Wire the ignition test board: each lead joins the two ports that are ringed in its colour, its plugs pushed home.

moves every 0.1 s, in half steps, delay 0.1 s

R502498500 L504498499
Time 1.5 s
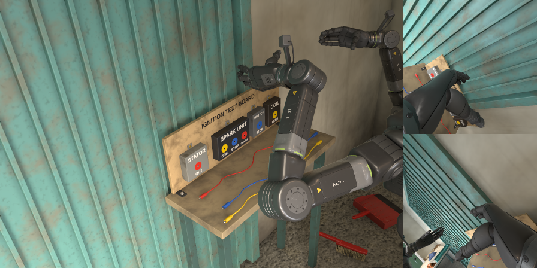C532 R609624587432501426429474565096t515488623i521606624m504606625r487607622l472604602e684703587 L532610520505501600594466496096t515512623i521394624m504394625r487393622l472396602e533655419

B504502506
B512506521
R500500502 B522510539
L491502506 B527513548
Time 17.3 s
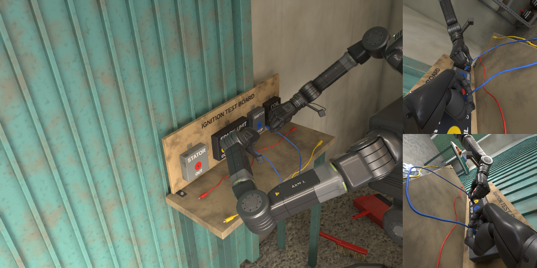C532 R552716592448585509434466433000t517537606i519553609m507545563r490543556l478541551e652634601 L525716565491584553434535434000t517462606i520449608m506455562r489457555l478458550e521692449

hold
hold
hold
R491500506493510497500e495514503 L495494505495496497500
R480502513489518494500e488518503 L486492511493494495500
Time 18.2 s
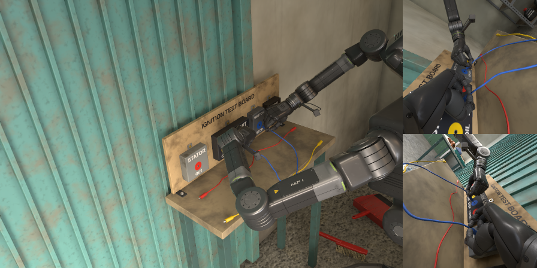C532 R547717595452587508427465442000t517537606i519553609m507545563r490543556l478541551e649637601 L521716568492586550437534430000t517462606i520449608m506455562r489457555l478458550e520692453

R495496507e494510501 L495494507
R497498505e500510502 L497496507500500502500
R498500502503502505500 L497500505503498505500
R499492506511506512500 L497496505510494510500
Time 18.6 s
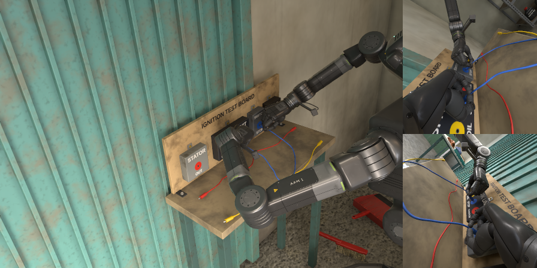C532 R546717596452587508427465441000t517537606i519553608m507545563r490543556l478541551e650639601 L520715569491586550437534430000t517462606i520449608m506455562r489457555l478458550e520690454

R502498508513508513500t501506497i501494496 L498502502513492513500t501495498m500500502r500501502l500501502
R500494508513508513500 L497500505514492515500t501494497
R498494509513506513500t501507497i501493496 L495498505513494513500i501506497m500500502l501501502
R498494511511506512500t501508496i501492495 L493498506510494510500t502493497m500500502
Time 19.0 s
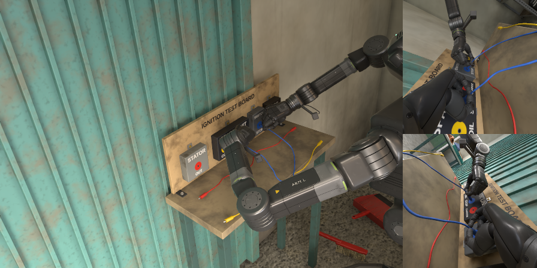C532 R545716597445581518427463442000t517537606i519553609m507545563r490543556l478541551e657648606 L520715569482581556437534430000t517462606i520449608m506455564r490458557l478459552e521692451

Rt502509496i502491495 Lt501492496i500507496
R500494510503502503500t501510495i502490493 L497498503503498503500t501491496
Rt502511495i503489493
R499496506t502512494 Lt501490495i499508495
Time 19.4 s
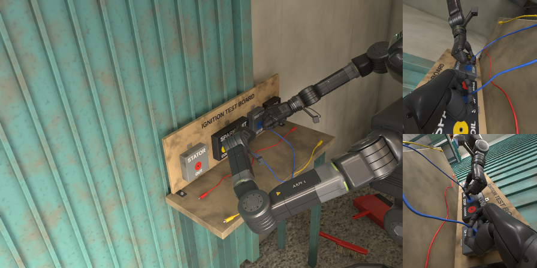C532 R545716598442578522428463442000t517537606i520553608m507545563r490543556l478541551e659652608 L519715570478578559437535430000t518462606i523450608m506455565r490458558l479459552e521692450

hold
Rt502512494 L497498505t501489494i499509494m500500499l500499499
R498496509 L493498506
R496496511 L492498508t502488494i502510494m500500498r500499499
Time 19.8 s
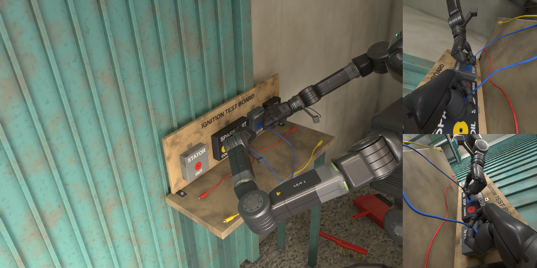C532 R545715598442578522428463442000t517537606i519553609m507545563r490543556l478541551e659652608 L520715570478578559437535430000t517462606i520450607m507455565r490458557l478459552e521692450

R493496514 L490498508
R491496516 L488496511
R488496519 L485496514
R486496521 L481496515
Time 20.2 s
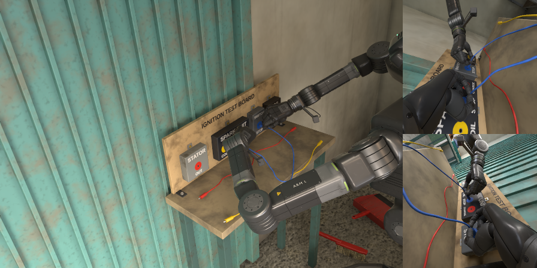C532 R545715598442578522428463441000t517537605i519553608m507545563r490543556l478541551e658651607 L520715570478578559437535431000t517462606i520450607m507455563r490457557l478458551e521692451

R486498521 L479498515
R488500521 L481500515
hold
hold
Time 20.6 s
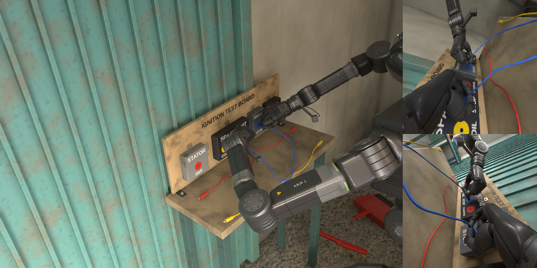C532 R544715598441578521428462441000t518537605i519552607m507545563r490543556l478541551e657651607 L518715571478578559437535431000t517462606i520450607m507455563r490457557l478458551e521693452

hold
R491502525 L485498514
R490504527 L483498514
R488504529 L481498515
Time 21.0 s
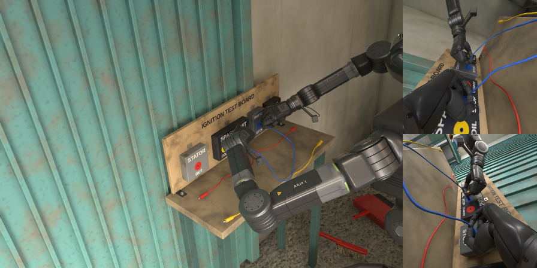C532 R544715598441578521429462441000t518537605i519552607m507545563r490543556l478541551e657651607 L518715571478578559437535431000t517462606i520450607m507455563r490457557l478458551e521693452

R486504530 L477498517
R488502529 L476498520
R488500531 L472498521
R487500532 L470498523
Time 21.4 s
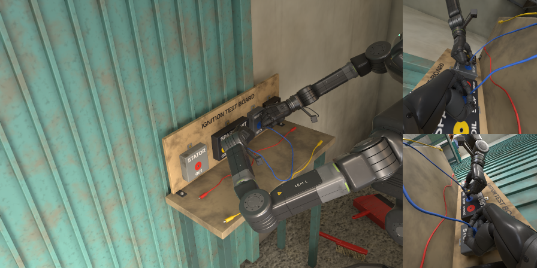C532 R544716599441578521429462441000t518537605i519552607m507545563r490543556l478541551e656651606 L518715571478578559437535431000t517463605i520450606m507455563r490457557l478458551e521693453

R485500534
hold
L470498521
hold
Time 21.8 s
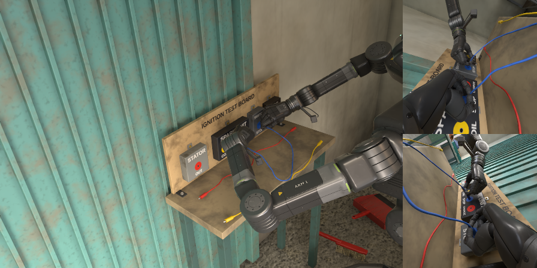C532 R543716599441578521429462441000t518537605i519552606m507545563r490543556l478541551e655651606 L518716571478578559437535431000t517463605i520450606m507455563r490457557l478458551e522693453

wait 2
R495496524 L479498515
R501494514 L487496507
R505494505 L494496501
R510494498 L501496496
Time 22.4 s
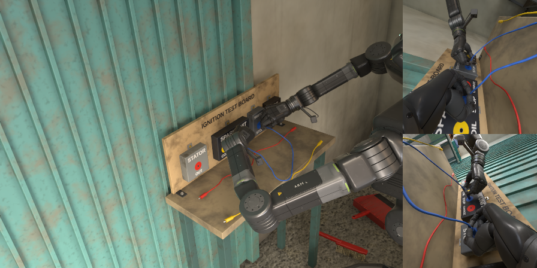C532 R544716599441578522428462442000t518537606i519552606m507545563r490543556l478541551e657652607 L518715571478577559437535431000t517463605i520450606m507455563r490457557l478458551e521693452

R511494495 L503496495
R509494496 L505496497
R507496496
hold
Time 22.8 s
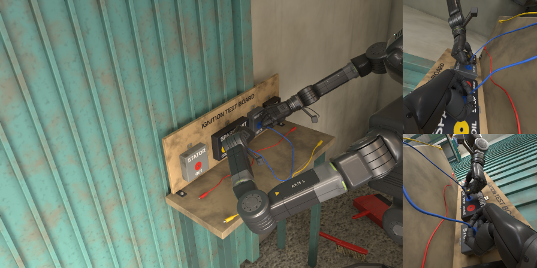C532 R544716599442578522428463442000t517537606i519552607m507545563r490543556l478541551e659652608 L519715571477577559437535430000t517462606i520450608m507455563r490457557l478458551e521692450

Lt502491495i501508495m500500499r500500499l500500499
L505498497t502494497i501505497
L505498497i501506497
Lt501492496i500507496
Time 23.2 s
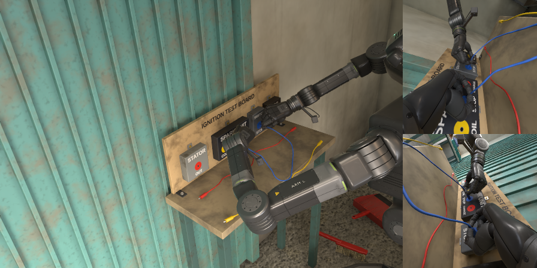C532 R544716599442578522428463442000t516537607i519552608m507545563r490543556l478541551e660652608 L518715570477577559437535430000t517462607i521450608m507455562r490457556l478458551e521692450

Lt501491495i500508495
Rt502510494i502491494m500499501r500500501l500500501 Lt501493496i499506495m500500501r500500501l500500501
R503496497t502502498i501500498m500498504r500499504l501499503 L504498499t501499498i498499498m500501505r500502503l500500503
Rt502494501i499510500m499499506r500498508l501498507 Lt501507500i498489500m500501509r500501505l501502506
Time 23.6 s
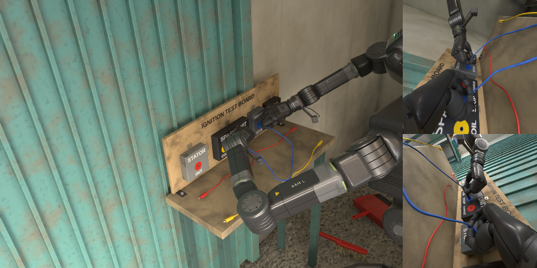C532 R544716599442578522428463442000t516537607i519552608m507545563r490543556l478541551e659652608 L518715570477578559437535430000t517462607i521450608m507455563r490457556l478458551e521692450

R503496497t501491500i498513500m499500506r500498505l500498505 L504496501t501510501i498485500m500499508r500502505
R507492496500500500500t501490501i498513501m500500506 L505492495t501511502i497485500m500500506r500501504
R514486497500504498500t500495499i499506500m500500506r500500502l500500502 L504484489500496500500t500506500i498492500m500500504r500500502l500500502
R520478496502510498500r500500502 L502478479498488500500t500501499i499498500r500500502l500500502
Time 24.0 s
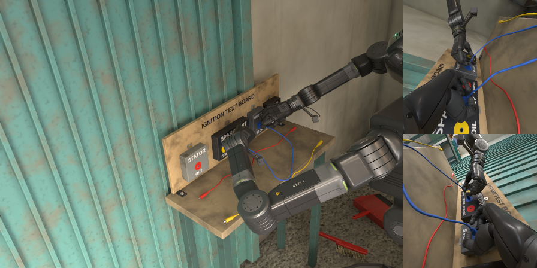C532 R545715598442578522427463442011t518528607i518566608m506544571r490541562l478539557e660651608 L519715570477578559437535430011t517472607i518435608m507456572r490459562l478460557e521692449

R526474496501520496500i500499500 L500472473494478499500r500500502
R531476499501530494500m500500501r500500502l500500502 L496472464492470500500r500500502
R536476504500536490500 L489472457492464500500r500500502l501500501
R539480510500538490500 L481476453492460500500
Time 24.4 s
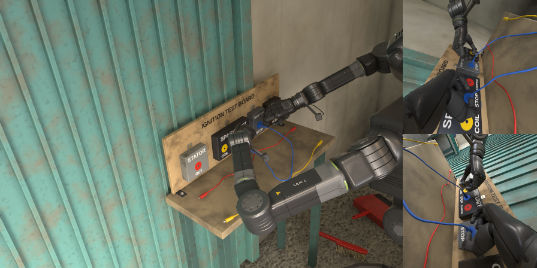C532 R550711598449580531418466454012t518528606i518566608m506544574r490541565l478539559e668656610 L518710564469580552449532420011t517472606i518434608m507456574r490459564l478460558e520686442

R540482514500540492500l501500500 L472478449492458500500
R541490518500540492500 L468484448492458500500l500501501
R539494520500540490500 L463488445490458500500
R540500522500540490500 L461492443490458500500
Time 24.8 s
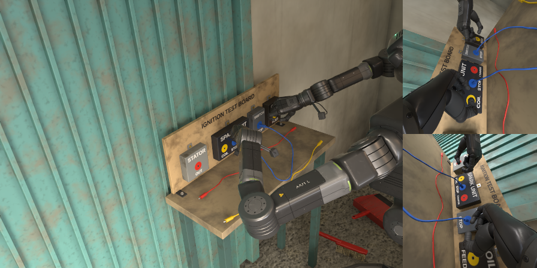C532 R559708602465583543407472478012t518528606i518566608m506544574r490541565l479539559e672659611 L511707553456582536474527407011t517471606i518434608m507456574r490459565l479461559e521683436

R540504524502540489500e496494501 L457498444490458500500
R541508526502540489500e492492500 L455502444492458500500e500486480
R539510526502540489500 L453506445492458500500
R535514527500540490500 L453508447490458500500
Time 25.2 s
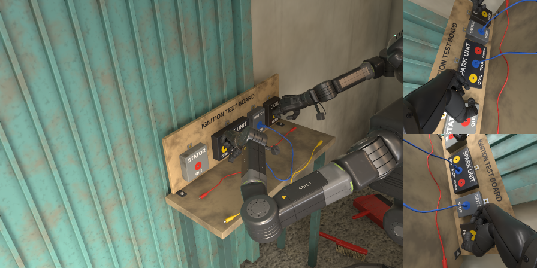C532 R567710607484585550402478505012t518528606i518566608m506544574r490541565l479539559e671659611 L502707541449584517502521402011t517471606i518434608m507456574r490459566l478461560e522680431

R532516526500538490500 L456516448490460500500
R532522526500538490500 L456520450490460500500
R532526526502540489500 L457524454490460500500
R528528525502540489500 L462528459490458500500
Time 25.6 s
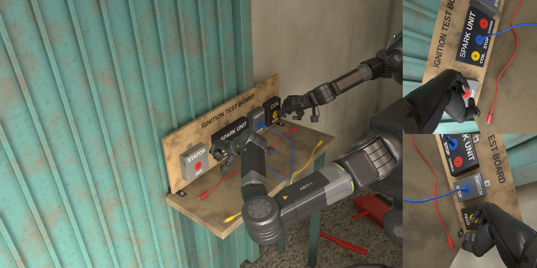C532 R574714613503586552406485531012t518528606i518566608m506544574r490541565l479539559e667660610 L492711530447585497530515406011t517471606i518434608m507456574r490459566l478461560e522681430

R523530521500540490500e463508492 L466534465490458500500
R520532518500538490500e459510489 L471538470490460500500
R518534515500538490500e456514487 L474540475490460500500
R515534511500536492500 L481540480492462500500
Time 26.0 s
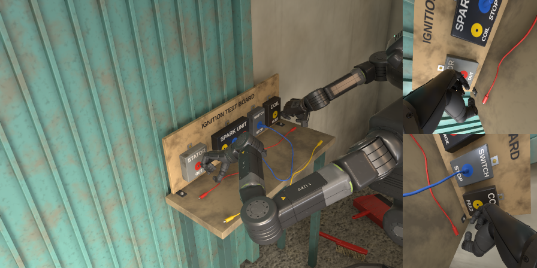C532 R579720617523584548417492555012t518528606i518566608m506544574r490541565l479539559e659663608 L485718522452584476555508417011t517471606i518434608m507456574r490459566l478461560e522685435

R510528508501530494500 L491534488492468502500
R507522505501520496500 L497526495494480501500
R504516501502510498500 L500520498498490500500
R502510500 L502514498
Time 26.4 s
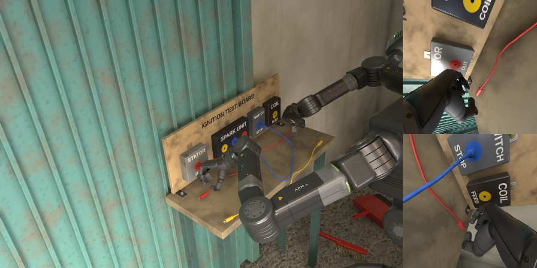C532 R581726618536583543429495570012t518528606i518566608m506544574r490541565l479539559e654666607 L483725519457583464570505429011t517471606i518434608m507456574r490459566l478461560e522690440

R502504500
R502500500500500500500 L502502500
hold
hold
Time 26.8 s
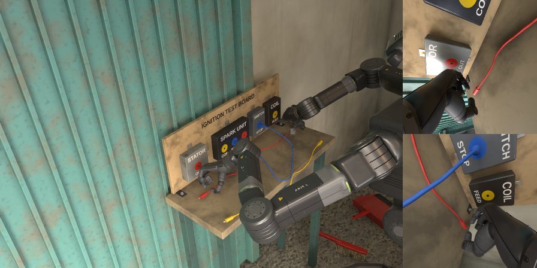C532 R581727618536583543429495570012t518528606i518566608m506544574r490541565l479539559e654667606 L482727519458583464571505430011t517471606i518434608m507456574r490459566l478461560e522691440

hold
R489506505t499502501i500497500 L501504512t500498500i500503500
R477514507500502500500t500503500i501497499 L497512523t500497499i500503499
R477526507t501511496i502490495m500500498r500500498l500500498 L495524526t501490496i502509496m500500498r500500498l501499498
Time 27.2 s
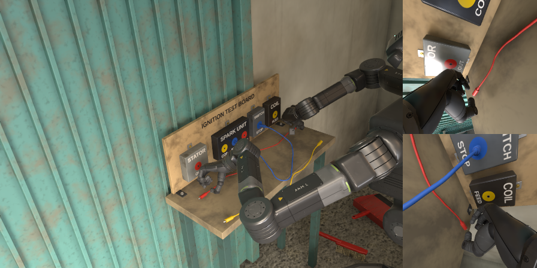C532 R579729619536583543429495571009t517529606i518564608m506544574r490541565l479539559e651668605 L482729521458583464571505430009t517470606i518436608m507456574r490459566l478461560e522692442

R487530505500502500500t500501499i500498499m500500501r500500501l500499500 L495530515t500499499i500502499m499500500r500501500l501500500
R497526503t501506497i501493497m500500498r500500499l500500499 L501526506t501493497i501507497m500500498r500500499l500500498
R502516500t499496502i499504503m500500501r500500502l500500501 L504514501t500504503i499496503m500500501r500500502l500500501
R502506500 L504504499m500500501r500500501
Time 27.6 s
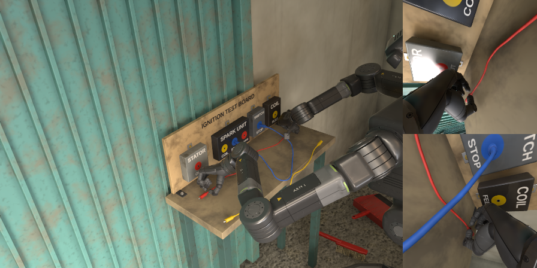C532 R577734620537583542430495571001t518535604i519558605m506544573r490541565l479539559e649671604 L481734523458583464571505429000t518464604i519442605m506456573r490460565l479461558e523695444

hold
Rt500498501 L500498500
hold
hold
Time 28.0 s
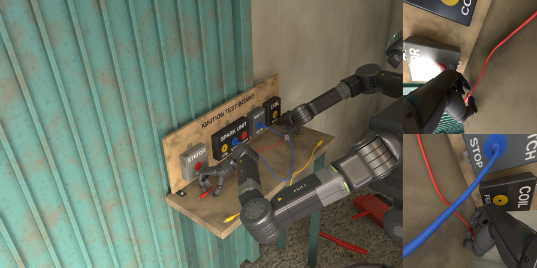C532 R576735620537583542430495571007t518531606i518562608m506544574r490541566l479539559e649672604 L481735523458583464571505429007t518469607i518437608m506456574r490460566l479461560e523695444

R504500499t500505500i500495500 L504498499t500495500i501505500
R504502499 L504500499
R502504500i501495500 L502502500i500505500
R502504500i501495500 L502504500t500498500i500505500
Ri501495500 Li500505500
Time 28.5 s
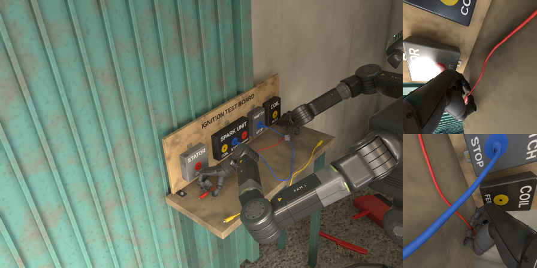C532 R577735620537583543430495571000t517536606i519558608m506544574r490541566l479539559e649672604 L481735523457583464571506429000t517464606i518442608m506456574r490460566l479461560e523695444

Rt500501500i500495500 L502504500498502500500t500499500i501505500
Rt500502500i500495500 Lt500498500i501505500
Rt500498500i500499500 Lt500497500i501505500
R504504499t501503498i501496498m500500499r500500499 Lt500500499i500502499
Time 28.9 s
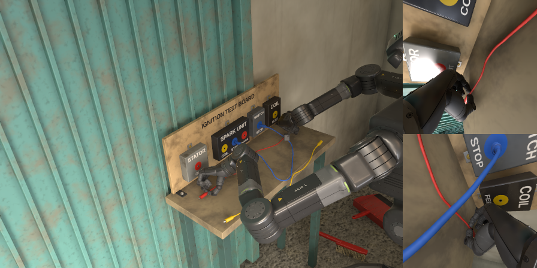C532 R576735620537583543430494571000t517536606i519555608m506544574r490541566l479539559e649672604 L481735523457583464570506429000t517463607i519445608m506456574r490460566l479461560e523695445

Rt501508496i502492495m500500497r500500497l500500497 Lt501494496i501507496m500500498r500500498l500500498
Rt501511494i502489494l501500497 Lt502490494i502511494m500500497r500500497
R503498497m500500497r500500497 L505500497t502488494i503512494m500500497l501500497
R505484495m500500497r500500497l501501498e500486502 L507490494m500500497r500500497
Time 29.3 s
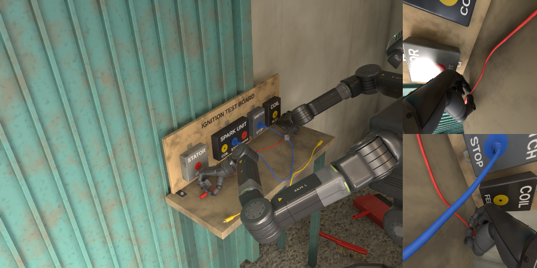C532 R576735620537583542430495571000t517538605i520553607m506544571r490541564l479539557e649672604 L481735524457583464570506429000t517463606i519446608m506456572r490460564l478461558e523695444

R504468491498496500500m500500497l501500498e505476505 L509480494500504500500m500500497r500500497l501499497
R499454486499484504500t501507497i500493496m500500497r500500497l500500498e517470511 L509468494504514499500m500500497
R496452480497474507500t501504499i500496498m500500497r500500497l500500498 L509462496505526497500t501491495i502508495m500500497r500500497l500500498
R492450475497466507500m500500497l500500498 L511462493507534496500t501493496i501506496m500500497l500500498
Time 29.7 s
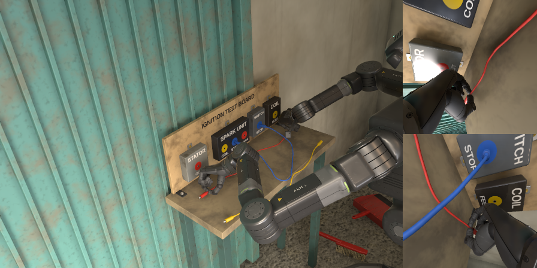C532 R576729618533584544425494566000t517538606i519553607m506544568r491540561l479539555e652667606 L482731523456584468566506425000t517464607i519447609m506456568r490460561l479460555e522691440

R487448468495464507500i501495498m500500497r499501497l500501498 L511464493507536496500m500500497r500499497l500500498
R479450462496462509500m500500497l500501498 L513466493507538496500i501507496m500500497l500499498
R476456456496462509500 L513468495507538496500i501506496m500500497r500499498l500499498
R471458451496460509500t501505498m500501498r500501498l500501499e513478503 L515470495509540496500m500499498r500499498
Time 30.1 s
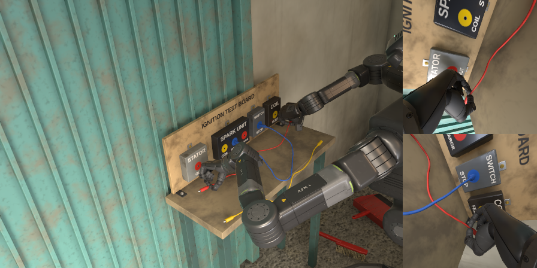C532 R572720611516586548411491546000t517537606i519553608m506544564r490541558l479541552e658662608 L484725522451586483545508411000t517464607i519447609m506456565r490459558l479460552e523683428

R468460448495460507500e509478502 L515472495509538496500l500499499
R466464446495460507500e502482500 L513474495509538496500i501507496r499499499
R464470447496462509500e500492500 L514478497509538496500r499498499
R459474446496462509500e496494499 L514480499507540496500
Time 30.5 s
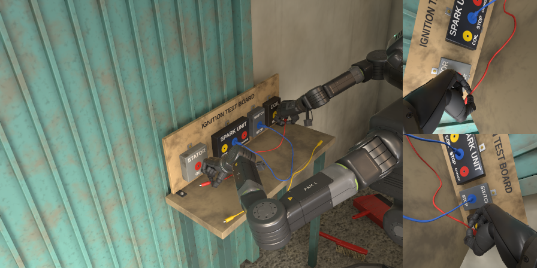C532 R564712601499588548403488520000t517537606i519553608m506545562r490542556l478541551e659659608 L486720522452588502520513403000t517464607i519446609m506455563r490458556l478458551e526673419

R459478444496462509500e491498498 L514482499507538496500
R457482444496462509500e489498496 L510484500509538496500t501493497
R457486446496460509500 L510486500509538494500
R458490450496460509500 L508488500507538496500
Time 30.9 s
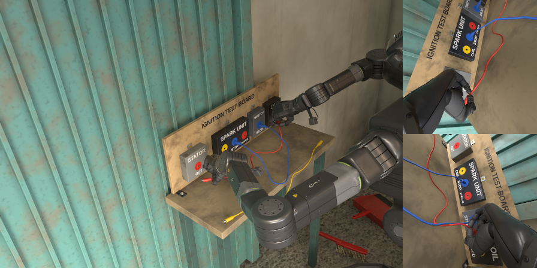C532 R553708588479588542402481491000t517537606i519553608m506545562r490542556l478541551e656658607 L489716523458588521491519402000t517464607i519447609m506455563r490457556l478458551e528668415

R459496454496462509500 L509490504507538496500i501506496
R460500458496462509500t501506497i501494496r500501500 L507492505507540496500
R461504462495462507500i501494497 L506494507509540496500
R462510467495460507500 L504496507509540496500
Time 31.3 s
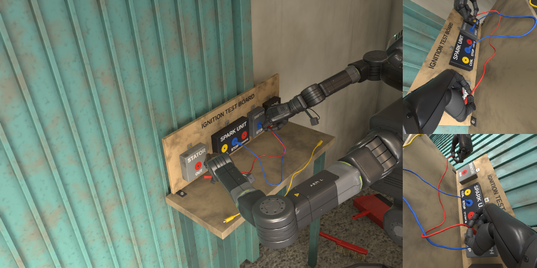C532 R545708579466588533408476469000t517537606i519553608m506545562r490542556l478541551e653659606 L490715524466588534469523408000t517464607i519446609m506455563r490457556l478458551e527669416

R465514473496460509500t501507497i501493496e477484491 L502496510509538496500
R471522480496460509500t502508496i502492495 L499498513507540496500
R477520487495464507500t502510495i502491494e467450481 L496500511507536496500
R485514495495474505500t502511494i501490493e471458482 L498500509506526499500
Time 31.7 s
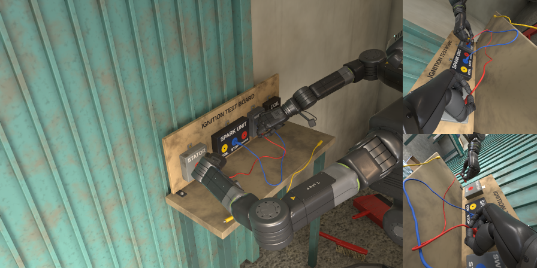C532 R537713573453587518423470444000t518538606i523552608m506545562r490543556l478541551e648654604 L490715526481586547445531422000t517464607i519446609m506455563r490457556l478458551e525676422

R488508501497484507500t501508496i498493495e481486490 L499498506504518499500e491514525
R491508498499488506500t501505498i500495497r500501499l500501499e499546504 L499498506504514499500
R494508501499488504500 L499498504502512500500
R499510504498488502500 L499502504502510498500
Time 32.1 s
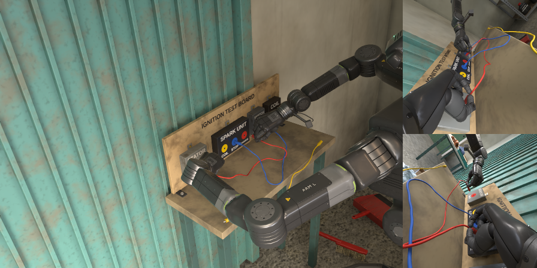C532 R534714573449585513429467437000t517538606i519553608m506545562r490543556l478542551e647659604 L489716528487585551438533429000t517464607i519446609m506455563r490457556l478458551e523679427

R499508504498490502500 L499500504502510500500
R500504502
R502500500500496502500
hold
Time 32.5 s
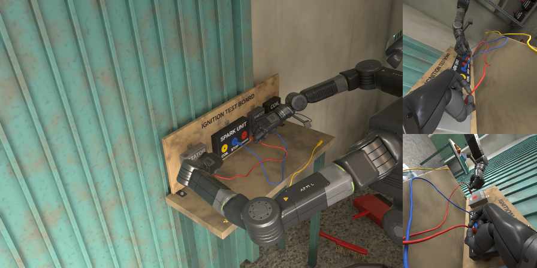C532 R533716574448585509433466434000t517538606i519553609m506545562r490544555l478542550e648668604 L489716528490584553434534433000t517464607i519446609m506455563r490457556l478458551e523681429

R504498499 L502496500
hold
hold
hold
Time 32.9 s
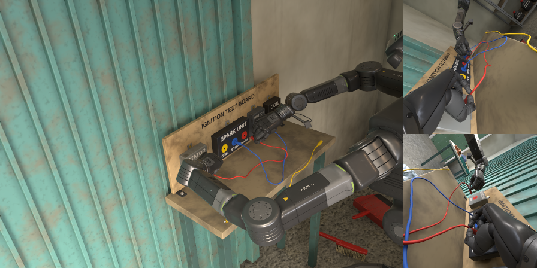C532 R534716574447584509434466433000t517538606i519553609m506545562r490544555l478542550e648669604 L488716528490584553434534433000t517464607i519446609m506455563r490457556l478458551e523681429

hold
hold
hold
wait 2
R491500506493512495500 L493488506500502500500
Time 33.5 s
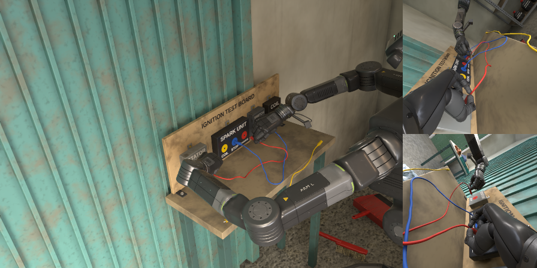C532 R534716574447584509434466433000t517538606i519553609m506545562r490544555l478542550e648669604 L488716528490584553434534433000t517464607i519447609m506455563r490457556l478458551e523681429

R483502514486524491500 L484480512
R479500517488520492500 L481482516
R485500516 L487492515
R490500512498502500500 L492496512
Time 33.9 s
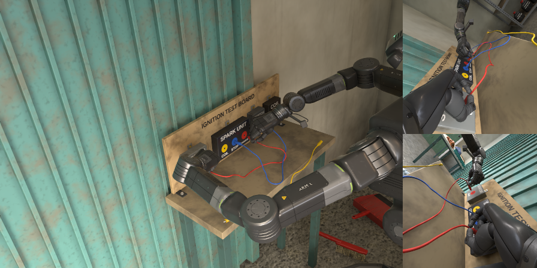C532 R530717576452587509426465443000t517538606i519553609m506545562r490544555l478542550e645666602 L485714531491584553433534434000t517464607i519447609m506455563r490457556l478458551e521682434

R494496510 L493496508
R495496507 L495496507
R495496505502500502500 L497498507
R497496507505504505500 L499500504505498505500
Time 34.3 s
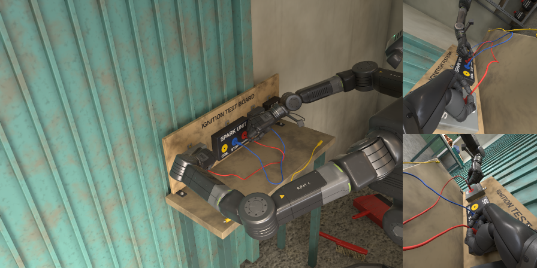C532 R528717578452587508426464444000t517538606i519553609m506545562r490544555l478542550e644668602 L484714533491584553433534434000t517464607i519447609m506455563r490457556l478458551e520683437

R499494506510506510500 L499502504508496508500
R501492506511506512500t501507497i501493496e493446497 L500504502510494510500
R500492498511504512500t502508496i502492495e476416485 L501502504508494510500
R498492502511504512500t502509495i502491494e462386466 L501504504508496508500t501493496
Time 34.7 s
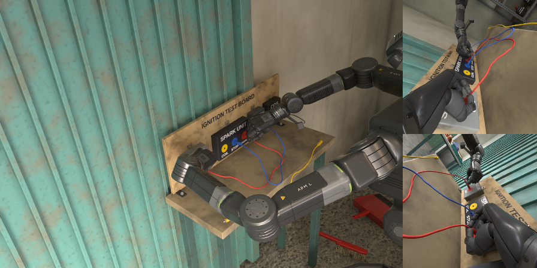C532 R528717579447584515426463444000t517538606i519553609m506545562r490544555l478542550e642658601 L483715533485581557433534434000t517464607i519447608m506455563r490457556l478458551e522683433

R501492504511504512500t502510494i502490493e455392455 L499504504508496508500i502507496
R503494514510508510500t501512494i499489493e461414455 L499502504508496507500t501491495i502508495
R501492514e479452472 L498498502505498505500t500490495i502509495
R501492512t502512494 Lt500489494i501510494
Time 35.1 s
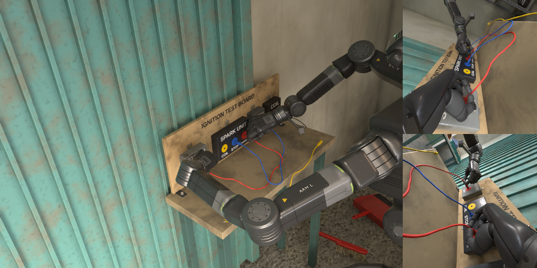C532 R528716579442579522427462443000t517537606i519552608m506545562r490544555l478542550e635641594 L483716534480577560433534434000t519463607i521447608m506455563r490457556l478458551e522684432

Lt500489494
L503496503t500488493i499510493
hold
hold
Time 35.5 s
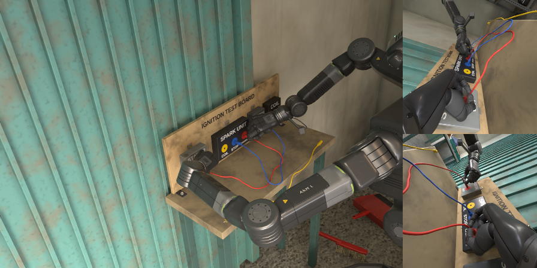C532 R528716580442579522427462444000t517538606i520552608m506545562r490544555l478542550e635641593 L483715534479577561433534434000t518462606i519447608m506455563r490457556l478458551e522684432

R498492509 L498496502
R497492513e511516512 L497496505
R493492516e512526516 L493496508
R490494519e510532516 L492496510
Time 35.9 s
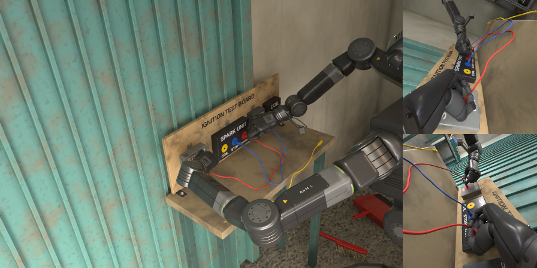C532 R528715580443579522427462443000t517537606i520552608m506545562r490544555l478542550e637643595 L483715534480577561433534434000t518462606i519447608m506455563r490457556l478458551e522684432

R488494519e509532514 L489498513
R486496521 L487498513
R490496519 L487496513
R492496520
